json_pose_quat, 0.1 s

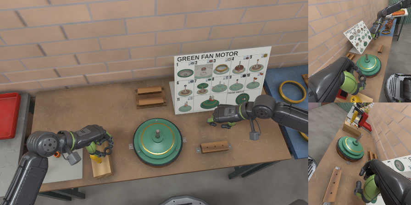R 448 -134 915, -1 0 -100, 35 94 -1, 7, tips 18 31 106, 18 63 108, 7 43 74, -9 40 66, -21 39 60. L 374 305 1033, -27 -29 -92, -73 68 -1, 12, tips 15 -27 124, 16 -63 125, 7 -45 63, -10 -42 56, -22 -42 50. Base. Camera 139 171 1799, 45 -6 -89, -13 -99 0
{"right": {"position": [0.448, -0.134, 0.915], "rotation": [0.004, -0.178, -0.984, 0.002], "gripper": 0.007, "thumb": [0.018, 0.031, 0.106], "index": [0.018, 0.063, 0.108], "middle": [0.007, 0.043, 0.074], "ring": [-0.009, 0.040, 0.066], "little": [-0.021, 0.039, 0.060]}, "left": {"position": [0.374, 0.305, 1.033], "rotation": [0.184, 0.390, -0.899, 0.083], "gripper": 0.012, "thumb": [0.015, -0.027, 0.124], "index": [0.016, -0.063, 0.125], "middle": [0.007, -0.045, 0.063], "ring": [-0.010, -0.042, 0.056], "little": [-0.022, -0.042, 0.050]}, "base": [0.000, 0.000, 0.000]}

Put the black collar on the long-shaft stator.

{"right": {"position": [0.448, -0.133, 0.915], "index": [0.018, 0.064, 0.108], "middle": [0.007, 0.043, 0.073], "ring": [-0.010, 0.040, 0.065], "little": [-0.022, 0.039, 0.059]}, "left": {"position": [0.391, 0.254, 1.028], "rotation": [0.184, 0.396, -0.895, 0.089], "gripper": 0.000, "thumb": [0.016, -0.038, 0.121], "index": [0.016, -0.053, 0.122], "little": [-0.021, -0.041, 0.051]}}
